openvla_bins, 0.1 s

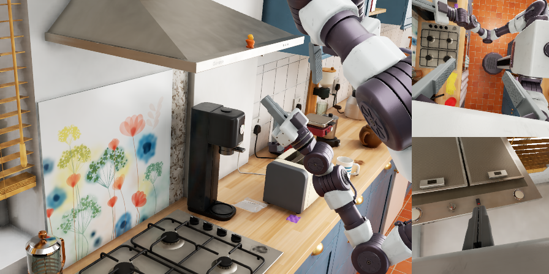R 151 -110 1262, -67 -74 -5, -51 52 -69, 0. L 259 -99 884, 19 72 67, 73 35 -59, 104. Camera 1899, 5 -93 -36

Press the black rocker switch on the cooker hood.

126 124 126 116 121 131 1 128 128 128 128 128 128 255
